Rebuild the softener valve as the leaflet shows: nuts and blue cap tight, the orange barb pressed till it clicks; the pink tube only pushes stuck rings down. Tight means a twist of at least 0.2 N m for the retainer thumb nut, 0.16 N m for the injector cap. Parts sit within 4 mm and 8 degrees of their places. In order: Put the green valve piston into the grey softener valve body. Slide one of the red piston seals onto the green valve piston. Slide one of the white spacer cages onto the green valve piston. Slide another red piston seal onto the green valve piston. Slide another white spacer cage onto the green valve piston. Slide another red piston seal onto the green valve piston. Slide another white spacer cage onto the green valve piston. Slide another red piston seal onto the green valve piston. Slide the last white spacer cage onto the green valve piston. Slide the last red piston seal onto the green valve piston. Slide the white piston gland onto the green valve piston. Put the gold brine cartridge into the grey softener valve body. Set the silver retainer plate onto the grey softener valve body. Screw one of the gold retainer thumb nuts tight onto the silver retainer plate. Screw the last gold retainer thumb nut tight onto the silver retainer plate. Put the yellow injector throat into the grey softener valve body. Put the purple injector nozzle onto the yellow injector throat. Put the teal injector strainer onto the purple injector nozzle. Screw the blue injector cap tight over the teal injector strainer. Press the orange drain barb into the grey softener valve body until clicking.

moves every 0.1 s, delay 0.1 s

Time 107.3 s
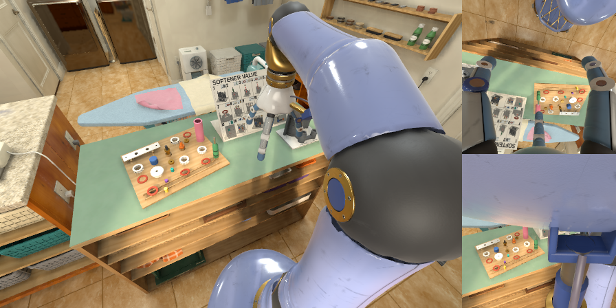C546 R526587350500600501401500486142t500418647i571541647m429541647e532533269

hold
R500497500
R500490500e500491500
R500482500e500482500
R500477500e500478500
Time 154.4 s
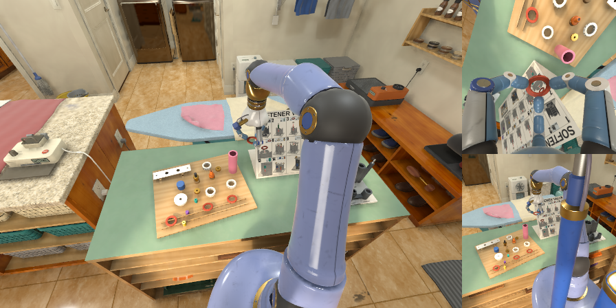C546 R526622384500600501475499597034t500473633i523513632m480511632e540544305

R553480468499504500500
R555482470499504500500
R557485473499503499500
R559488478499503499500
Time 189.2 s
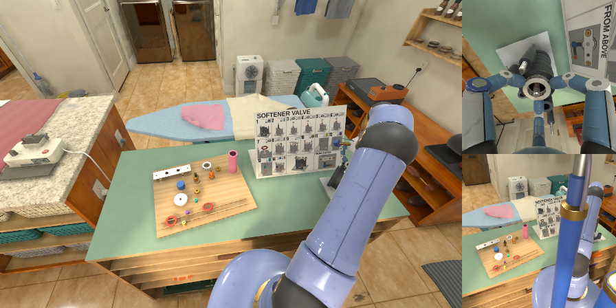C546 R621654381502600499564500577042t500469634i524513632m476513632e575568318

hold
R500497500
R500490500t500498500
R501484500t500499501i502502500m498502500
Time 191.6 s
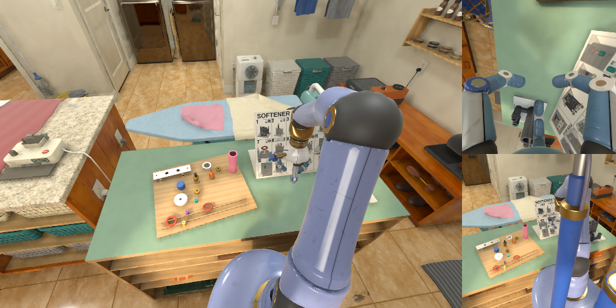C546 R553654367506599489511510599048t500468632i527516632m472516633e546546307

R439516488494478503500
R440516489495479503500
R441515489495481503500
R440516488495481503500
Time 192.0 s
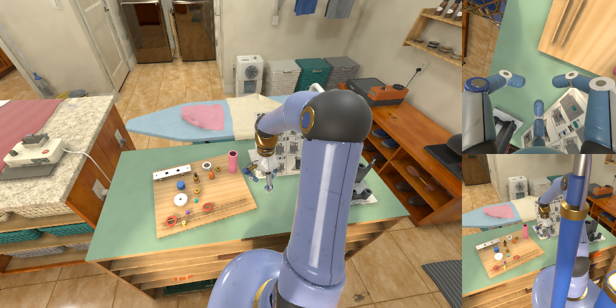C546 R529660363507598484483517597048t500468632i527516632m472516633e540547310

R441516489495483503500
R440516488496485503500
R440516488497487502500e479515517
R440516488497489502500e477517516
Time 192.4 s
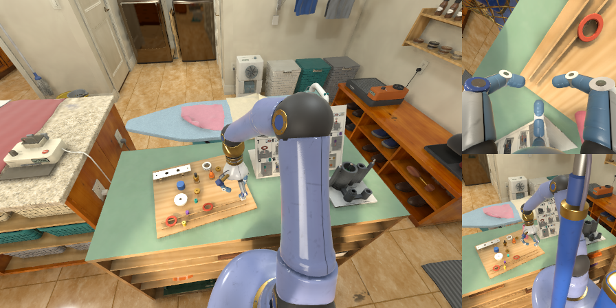C546 R501668357509597479457523587048t500468632i527516632m472516633e528554318

R443517490498492502500
R449518490499495502500
R464520492
R479519496
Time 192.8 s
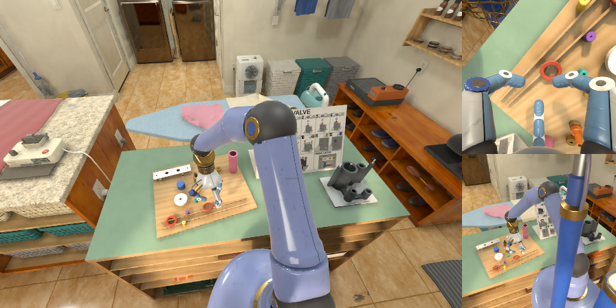C546 R481674353509597477449525583048t500468632i527516632m472516633e519560323

R491512499
hold
hold
hold
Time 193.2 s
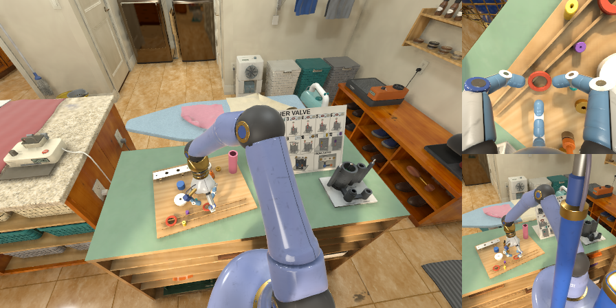C546 R477679352509597477450524583048t500468632i527516632m472516633e515564325

hold
hold
R501507499500499500500
R502513498501499500500
R501513498
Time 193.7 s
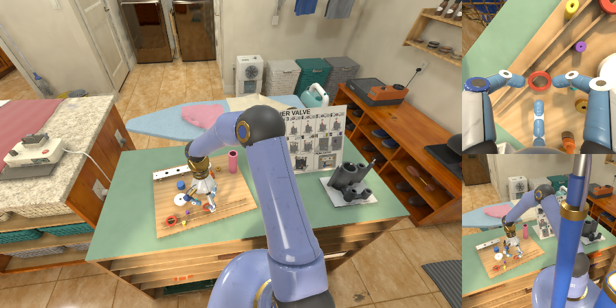C546 R477681352509597478449524583048t500468632i527516632m472516633e515565326

R500509499
R500505500
hold
hold
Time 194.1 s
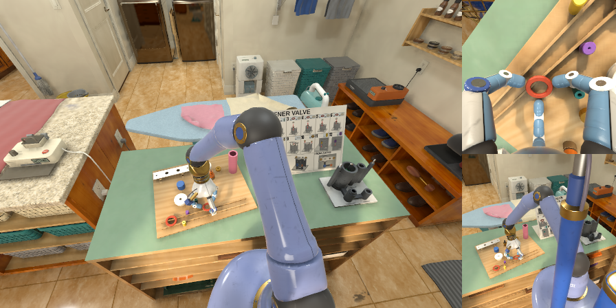C546 R477684352509597478449523583047t500468632i527516632m473515632e514566327

Rt500502500i498499500m502499501
Rt500504500i496498500m504498500
hold
Ri496498500m504498500
Rt500505500i496498500m504498500
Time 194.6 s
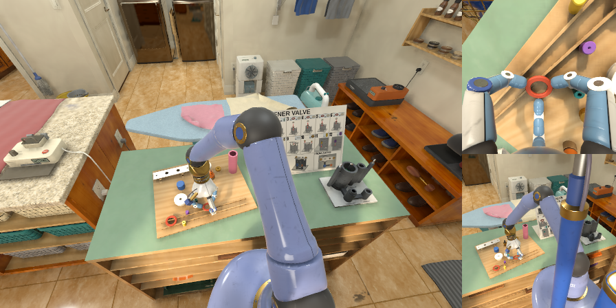C546 R477684352509597478449523583040t500471632i524514632m476514632e514566327

Rt500505500i496498500
Rt500501500i499500500m500501500
Rt500500499i498499499m502499499
hold
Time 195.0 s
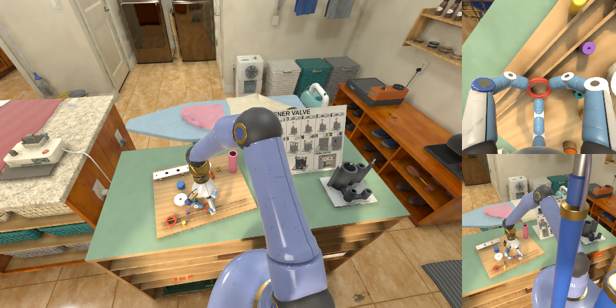C546 R477684352509597478449523583036t500474633i522513633m477513633e514566327

hold
hold
R501495500
R502489500
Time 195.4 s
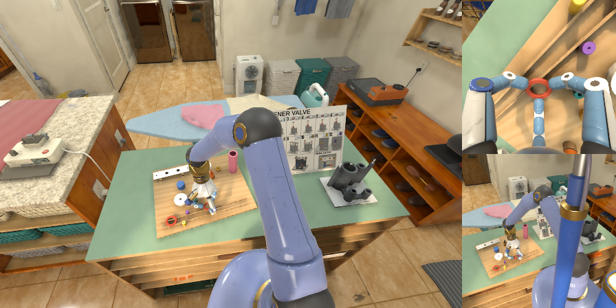C546 R477684352509597478449523583036t500473632i522513632m478513632e514565326

R511483502t500502500m502499500
R523480504
R538480507500501500500
R550480510501503500500i498499499m502499499
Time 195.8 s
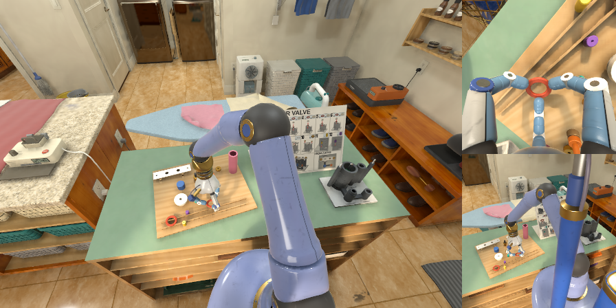C546 R484677353509597479449523583035t500474632i522513632m478513632e521559323

R557481511502504500500
R559481511502504500500
R558482511502505499500
R559482511503507499500
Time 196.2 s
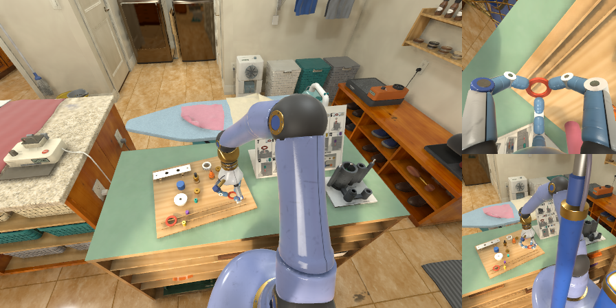C546 R505669357507598481453520586035t500474632i521513632m478513632e531553318

R559482512504508499500
R560482511504508499500e525491485
R560482511504508499500
R559482511504508500500
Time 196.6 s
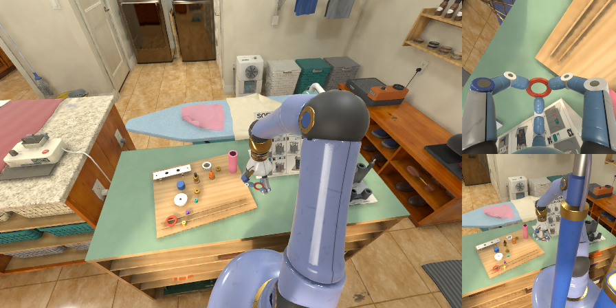C546 R531662362506599486463515592035t500474632i521513632m478513632e542548310

R558482512504509500500
R559482512504509500500
R560482512504509500500
R559483511504509500500
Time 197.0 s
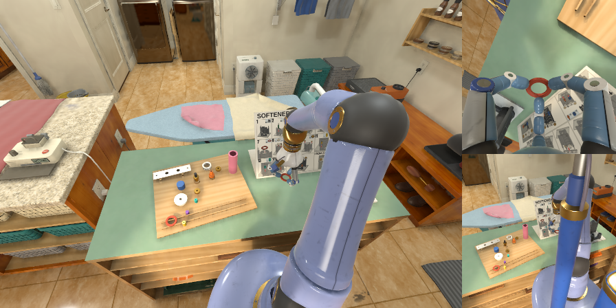C546 R557654367503600491475510596035t500474632i521513632m478513632e551546306

R559483511504508500500
R559483512504507500500
R559483512504507500500
R559483511503506500500
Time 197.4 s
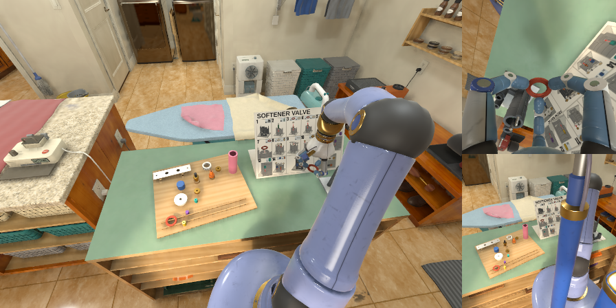C546 R585645373501600497488503599035t500474632i521512632m478513632e561550305

R560486512503505500500
R559490512502504500500
R552498510501503500500
R542506508
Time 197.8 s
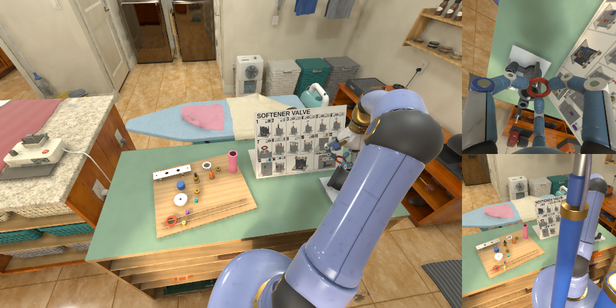C546 R611640378500600500495500600035t500474632i521512632m478513632e573559310

R527516506
R514521503501500499500
R505515501
hold
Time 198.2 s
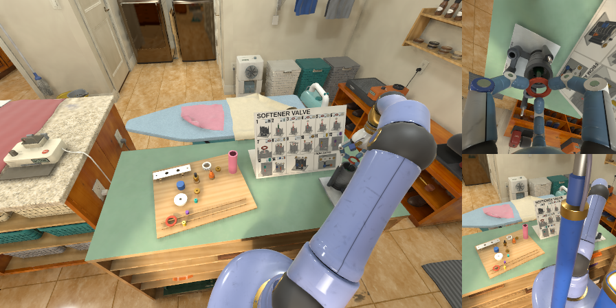C546 R621645380500600500496500600035t500474632i521512632m478513632e577565313

hold
R500500500
R500501500
R499508500501500499500
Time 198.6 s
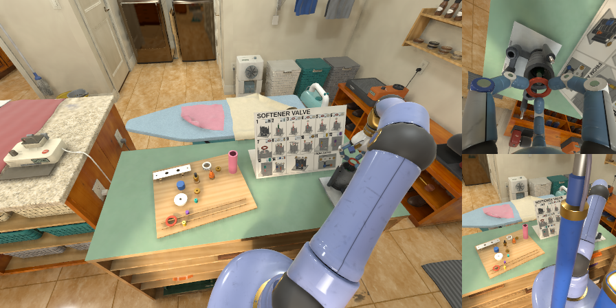C546 R621647380501600501496499600035t500474632i521512632m478513632e578565313

R498514500
R498514500501500499500
R499512500
R500509500e504502499
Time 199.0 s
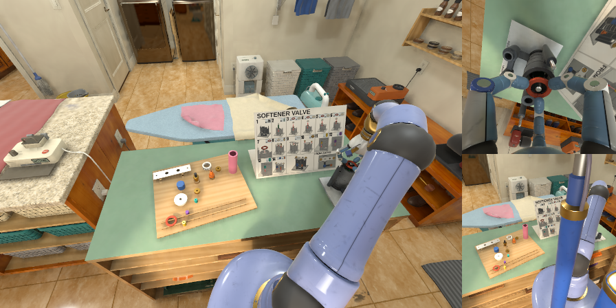C546 R621652380502600502496498600035t500474632i521512632m478513632e578566314

R500507500
R500504500
hold
hold
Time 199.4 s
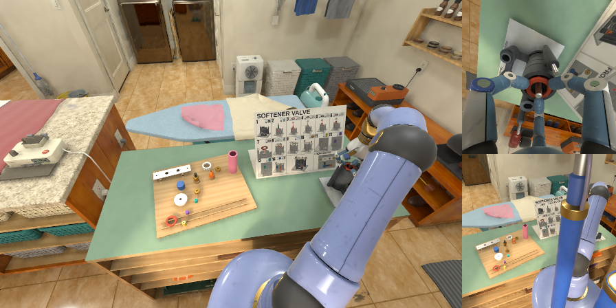C546 R621655380502600502496498600035t500474632i521513632m478513632e579566314

hold
Rt500501500i499500500m501499499
Rt500501500i499500500m501500500
Rt500499500i501500500m499500500
Rt500498500i502501500m498501500
Rt500497500i503501500
Rt500496500i504502500m497502500
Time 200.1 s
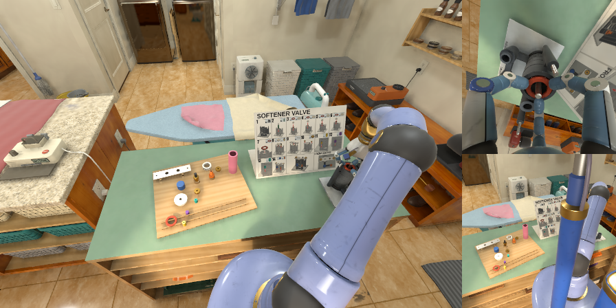C546 R621655380502600502496498600037t500473632i522513632m477513632e579566314

Rt500493502i507504502m495503501
Rt500493503i507504502
Rt500494503i507504503m496502502
Rt500495503
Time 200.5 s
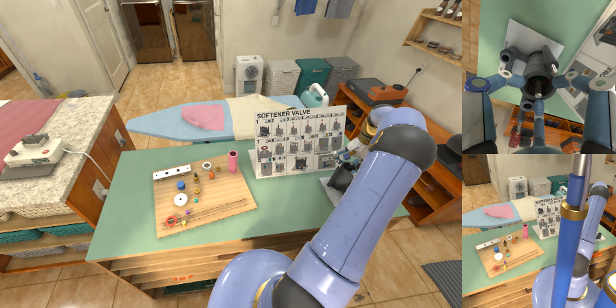C546 R621654380502600502496498600049t500467633i528517633m472516633e579566314

R500494500i504502503
R500480500i499499500
R494471498t500501500i498498499
R482472493t500503499i497498499
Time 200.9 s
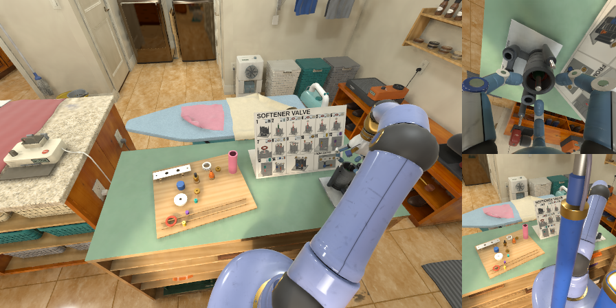C546 R620647380502600502496498600054t500464635i530518634m471517634e577563312

R466477488
R452484483t500502499
R443490481499501500500
R438494482
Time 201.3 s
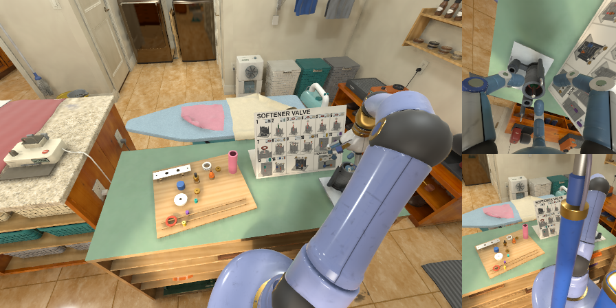C546 R604641374502600503496497600050t500467634i529516634m471517634e569553306

R437496484499501501500
R437497487
R436497491
R435497496499501501500
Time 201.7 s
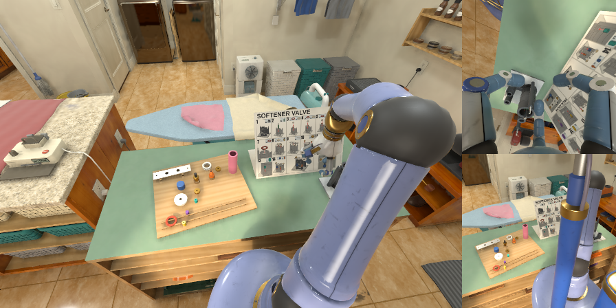C546 R574639368502600502497498600050t500467634i529516634m471517634e552541296

R435497501
R435498505499501501500
R436498510499501501500
R437499515
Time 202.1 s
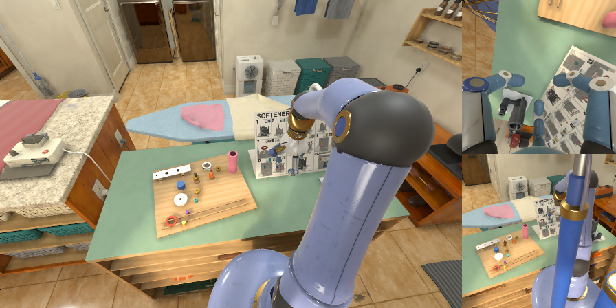C546 R546638370502600501499499600050t500467634i529516634m471517634e543540296

R439501519500501501500e490508519
R440503522500501501500
R441505525500501501500
R442507527500501501500
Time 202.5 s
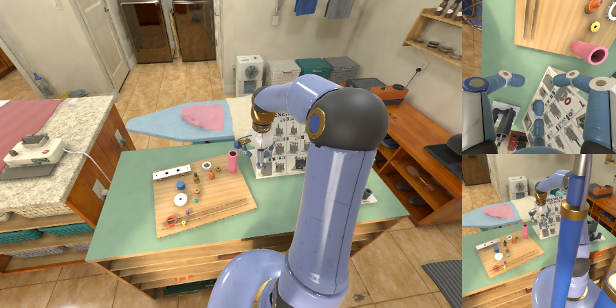C546 R520639379502600500501500600050t500467634i529516634m471517634e537545306

R444511529
R446514530501501501500
R449517530
R452520530
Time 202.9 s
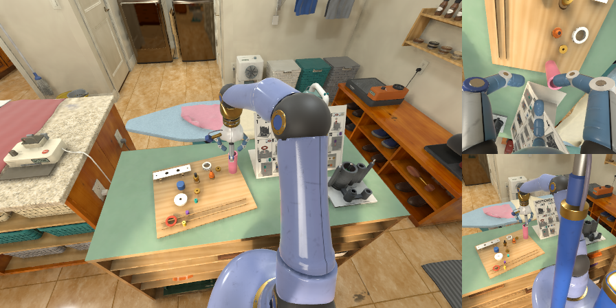C546 R496644391501600500502500600050t500467634i529516634m471517634e527557321

R458523528501500501500
R463526525
R469529521501501501500
R474533519
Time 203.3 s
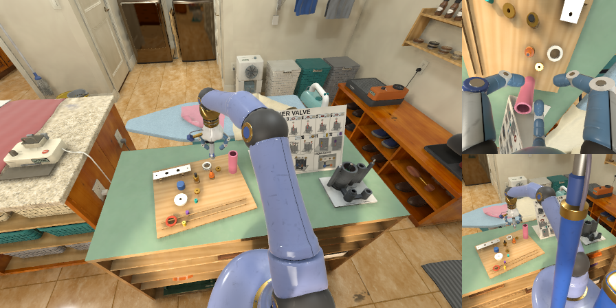C546 R481654400501600499503501600050t500467634i529516634m471517634e518569330

R479536515
R484539512
R490539508
R496538505
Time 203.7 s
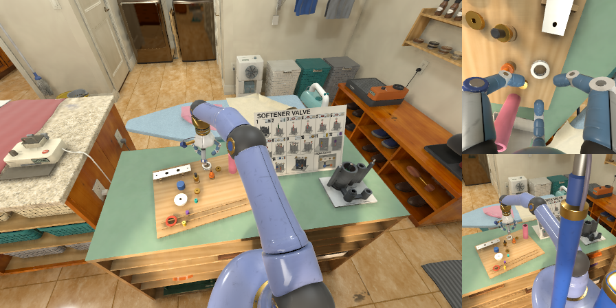C546 R472669406500600499503501600050t500467634i529516634m471517634e510585337

R499527502
R500512501
hold
hold
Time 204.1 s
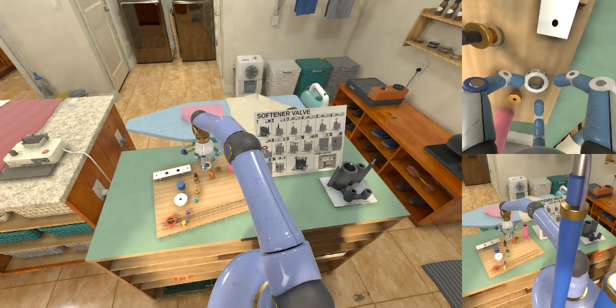C546 R471679407500600500503500600050t500467634i529516634m471517634e508592339

hold
hold
R502506498
R503512496
R502512497
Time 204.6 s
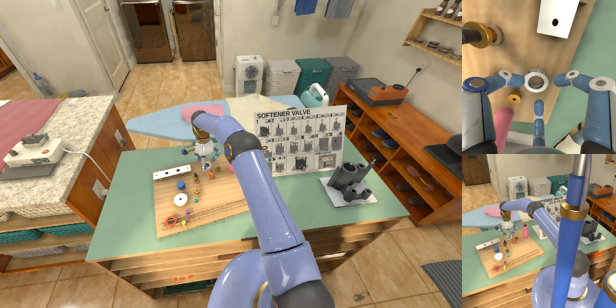C546 R472681407500600500503500600050t500467634i529516634m471517634e509591339

R501509499
R500505499
hold
hold
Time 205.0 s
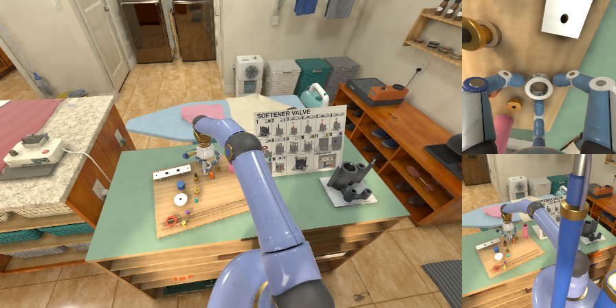C546 R472684406500600500503500600050t500467634i529516634m471517634e509592339

hold
Rt500504499i496498499m504498499
hold
Rt500504499
Ri496498499m503498499
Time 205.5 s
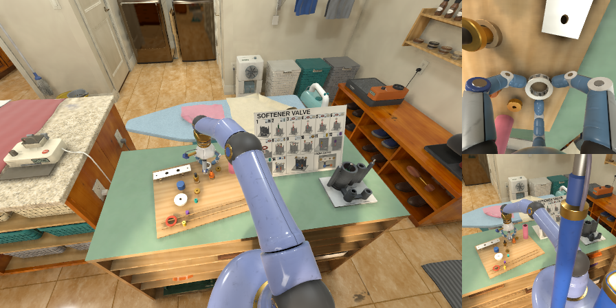C546 R472684406500600500503500600043t500471633i526515633m475515633e509592339

Ri495497499m505497499
Rt500498500m505497499
Rt500496501i499500500m502499500
Rt500505499i498499499m502499499
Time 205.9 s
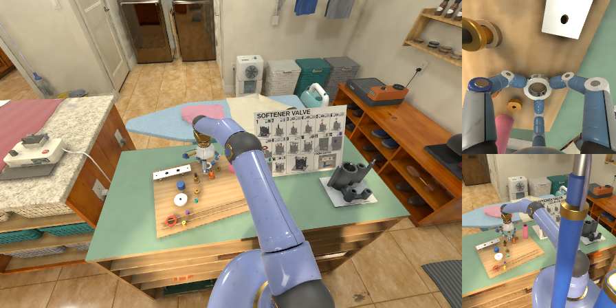C546 R472684406500600500503500600039t500469633i523513633m478513633e509592339

Rt500507498i497498498m503498498
hold
R500497500i496497498
R500491500m503497498
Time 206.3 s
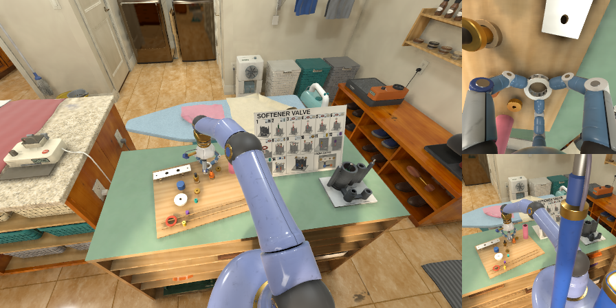C546 R472683406500600500503500600037t500472633i522513632m478513633e509592339

R501482499
R503471498
R507463496
R512460492e514471491
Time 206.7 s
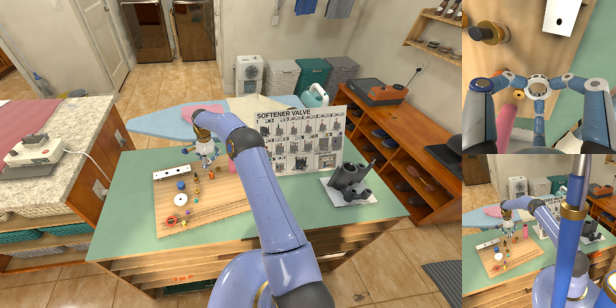C546 R473672405500600501503499600037t500472633i522514632m478513632e511584337

R518460489e519467489
R524462485
R530464481
R536467478
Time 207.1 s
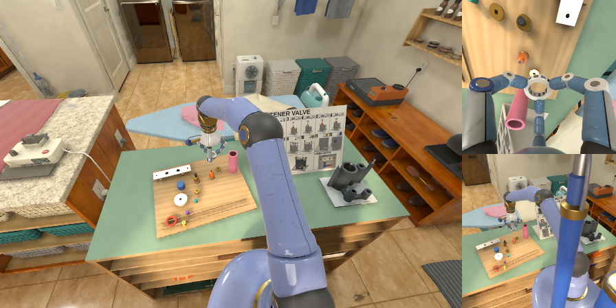C546 R481658400500600501503499600037t500472633i522514632m478513632e517573332

R542470475
R546474471
R551477470i496498498m503498498
R555480469
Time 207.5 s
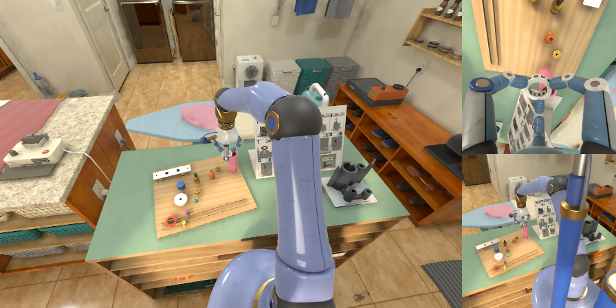C546 R502644387500600501503499600037t500472633i522514632m478513632e531552316

R557484470
R559487472499499500500
R561489474
R562492476
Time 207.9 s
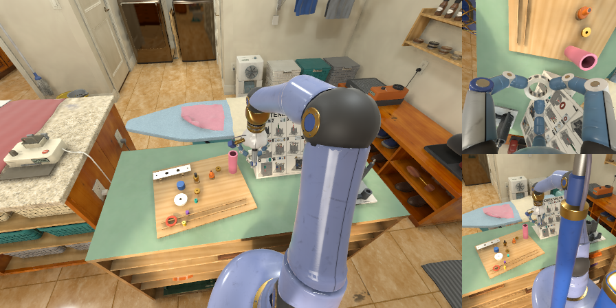C546 R524639377499600502502498600037t500472633i521514632m478514632e538544305

R564494480
R564496484
R564497488
R565497493
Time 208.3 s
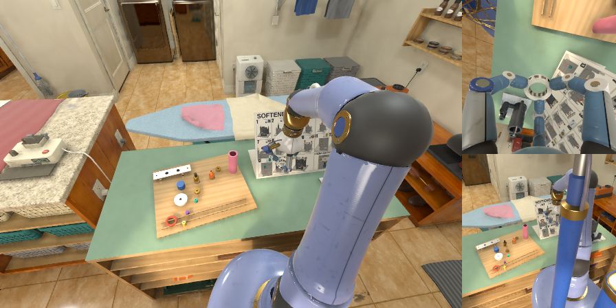C546 R554636368499600501502499600037t500472633i521514632m478514632e546540294

R567498499
R565499504m504499499
R564499508e528513512
R565498512
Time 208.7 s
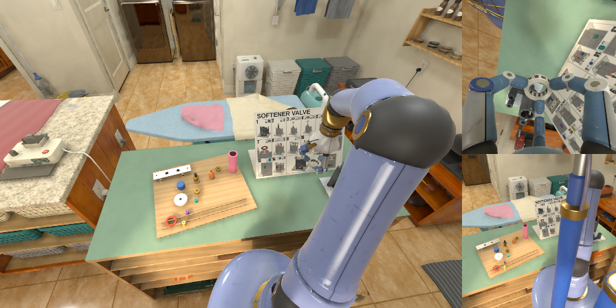C546 R583635369499600501502500600037t500472633i521514632m478514632e557544298

R565500515
R563503519
R558508520
R551515518
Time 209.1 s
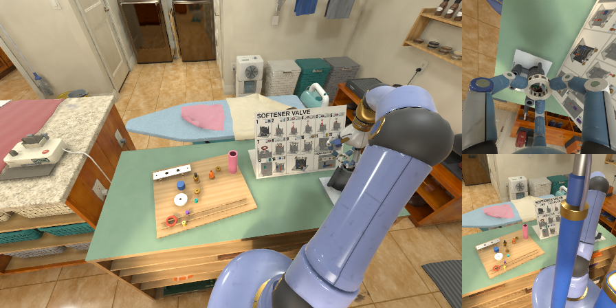C546 R610636376499600500502500600037t500473633i522514632m479514633e571555307

R538521514
R522526509
R510522505
R503511503
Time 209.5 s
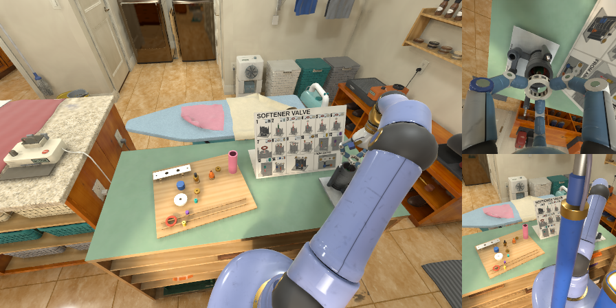C546 R621645380499600500502500600037t500473633i522514632m479514633e577565313

hold
hold
hold
R499508499501499498500
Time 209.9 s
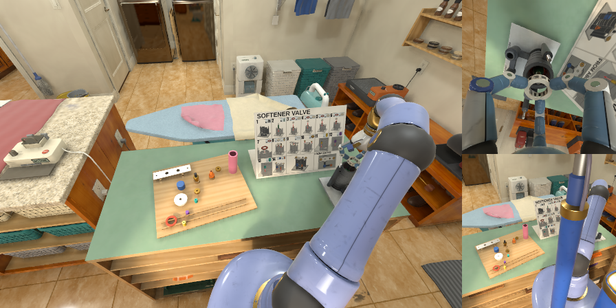C546 R621647380500600501502499600037t500473633i522514632m479514633e578566314

R499516499501499497500
R499515499
R499512500
R500509500
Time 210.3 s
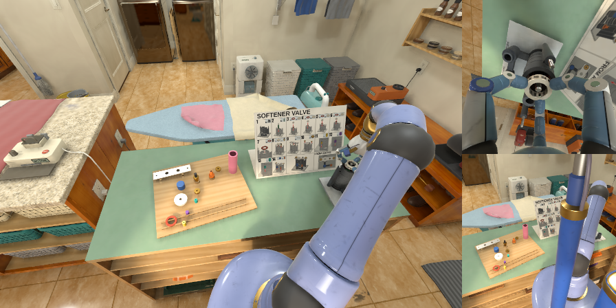C546 R621652380503600501501499600037t500473633i522514632m479514633e578566314

R500507500
hold
R500501500
hold
